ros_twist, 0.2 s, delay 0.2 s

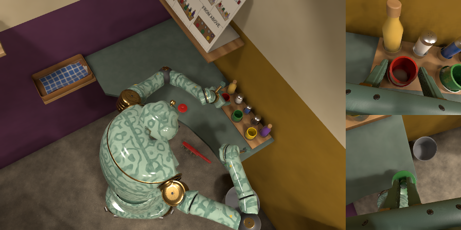R 450 -206 61, 24 0 -97, 2 -100 0, 15. L 623 103 52, 72 -1 -69, -2 -100 0, 64. Base. Camera -15 -384 1451, 22 34 -91, 88 -47 3

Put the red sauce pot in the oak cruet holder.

right_twist: {linear: {x: 0.010, y: 0.014, z: 0.012}, angular: {x: 0.00, y: 0.00, z: 0.02}}
right_gripper: {position: 0.000}
left_twist: {linear: {x: -0.041, y: 0.009, z: 0.090}, angular: {x: 0.00, y: 0.00, z: 0.00}}
left_gripper: {position: 0.064}
cmd_vel: {linear: {x: 0.000, y: 0.000}, angular: {z: 0.00}}
